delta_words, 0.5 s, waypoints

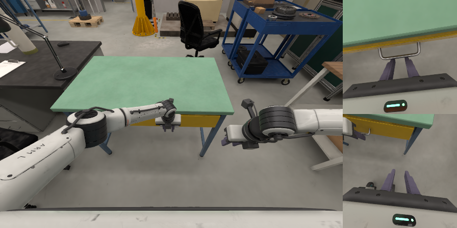R 244 490 233, 0 97 25, 100 0 -2, 34. L -16 666 406, 0 98 18, 100 0 -3, 34. Base. Head 0 52. Camera 700, 0 78 62, 100 0 0

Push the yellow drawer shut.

R right 0 L up 7 away 13 tipaway 1 E499500
